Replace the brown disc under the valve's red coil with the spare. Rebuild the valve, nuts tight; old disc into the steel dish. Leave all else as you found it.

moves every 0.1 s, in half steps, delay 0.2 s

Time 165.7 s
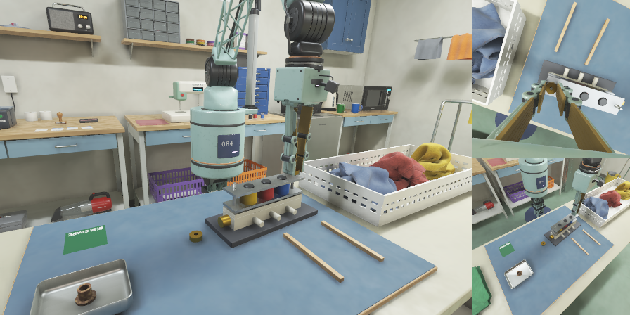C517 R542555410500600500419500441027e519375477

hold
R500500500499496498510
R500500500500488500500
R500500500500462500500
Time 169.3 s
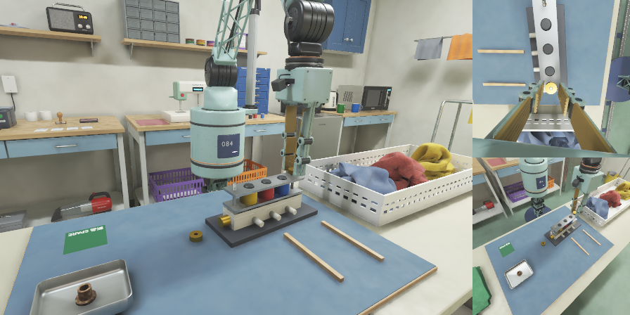C517 R542555410500600500456500590037e519376477

R500500500499420498500
R500500500499424498487
R499498498500450500500
R500500500500478500500
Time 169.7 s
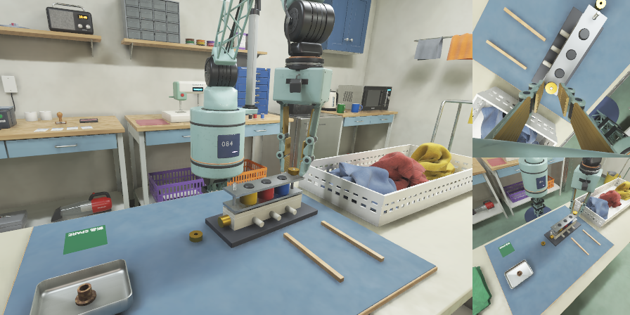C517 R542555410500600500412500547037e519376477

R500500500500492500500
hold
R500500500500526500500
R500500500500560500500
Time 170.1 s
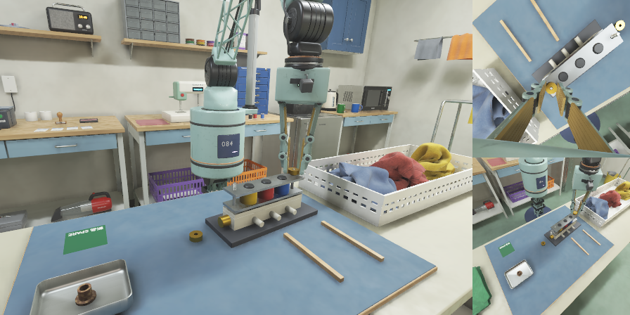C517 R542555410500600500403500523027e519376477

R500500500500578500500
R500500500500580500500
R500500500500578500500
R500500500500578500500
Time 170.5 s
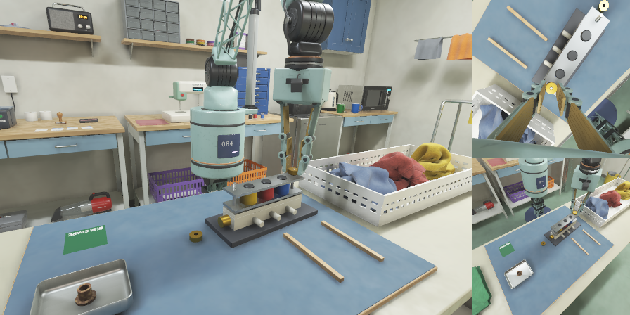C517 R542555410500600500418500557027e519376477

R500500500500578500500
R500500500500578500500
R498500501500578500500
R498500501500578500500
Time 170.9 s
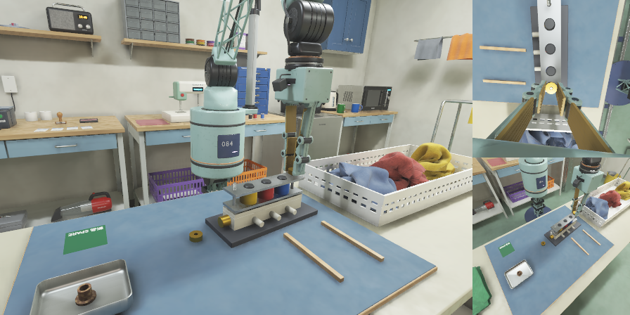C517 R542555410500600500465500594027e519376477

R498500501502578499500
R498500501502578499500
R498500501500578500500
R498500501501578502500
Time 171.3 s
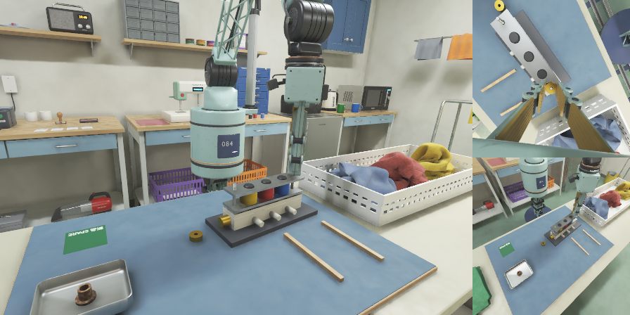C517 R542555410500600500524500597027e519376477

R498500501501578502500
R498500501500578500500
R500500503500578500500
R498500501502578499500
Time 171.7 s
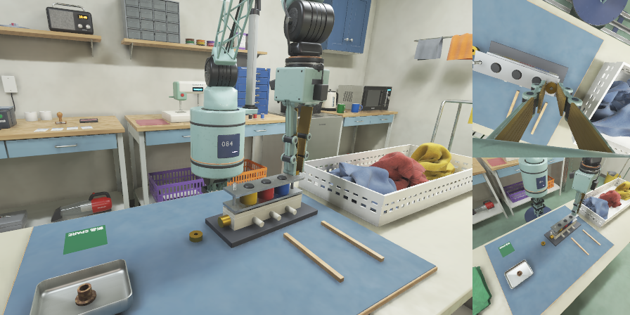C517 R542555410500600500580500560027e519376477

R498500501502578499500
R498500501500578500500
R500500503501578502500
R501500502502578499500
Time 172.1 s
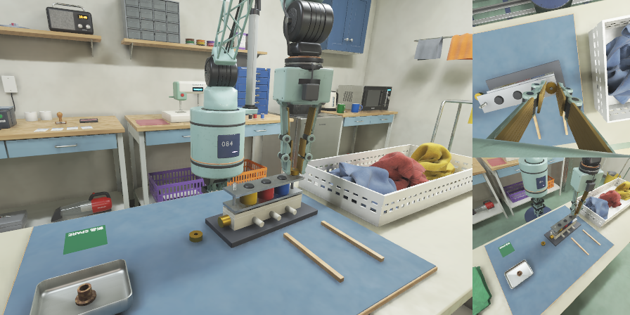C517 R542555410500600500599500512027e519376477

R501500502502578499500
R500500503500578500500
R501500502500578500500
R501500502502578499500
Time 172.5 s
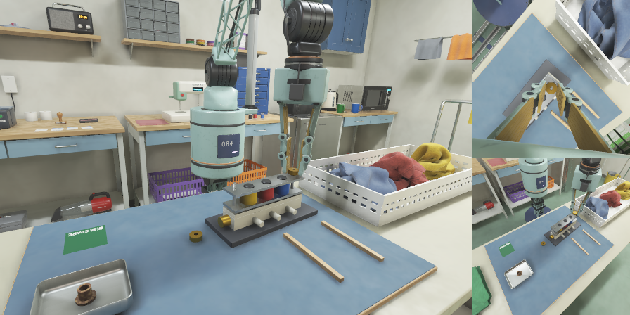C517 R542555410500600500588500453027e519376477

R501500502502578499500
R501500502500578500500
R501500502500578500500
R501500502502578499500
